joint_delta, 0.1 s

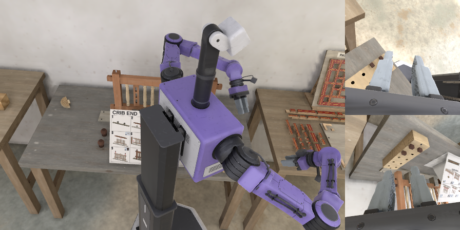R joints 62 63 105 100 -39 -84 -55, 463 -192 252, -16 63 -76, -97 -26 -1, 28. L joints 98 68 79 129 108 57 -41, 382 76 371, -6 -73 -69, -95 -18 27, 32. Torso joints 831. Base. Camera -439 -608 1276, 38 61 -69, 88 -47 7

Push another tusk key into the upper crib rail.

R501500500500502498501500 L521360412458306507785500 T499 B500500500
